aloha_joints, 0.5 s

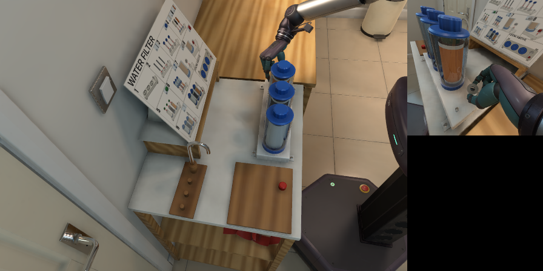R joints 77 86 49 64 -4 69 -83, 454 -280 74, -15 48 -86, 79 58 19, 14, tips 17 26 124, 16 66 125, 7 45 63, -10 43 56, -22 42 51. Torso joints 799. Base. Camera 484 547 868, 19 -54 -82, -98 -20 -9
[1.352, 1.493, 0.849, 1.120, -0.065, 1.203, -1.444, 0.15, 0.017, 0.026, 0.124, 0.016, 0.066, 0.125, 0.007, 0.045, 0.063, -0.010, 0.043, 0.056, -0.022, 0.042, 0.051, 0.799, 0.000, 0.000, 0.000]

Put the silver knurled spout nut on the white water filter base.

[1.267, 1.418, 0.769, 1.140, -0.112, 1.147, -1.311, 0.00, 0.018, 0.043, 0.119, 0.018, 0.049, 0.120, 0.007, 0.045, 0.063, -0.010, 0.044, 0.055, -0.022, 0.042, 0.051, 0.799, 0.000, 0.000, 0.000]
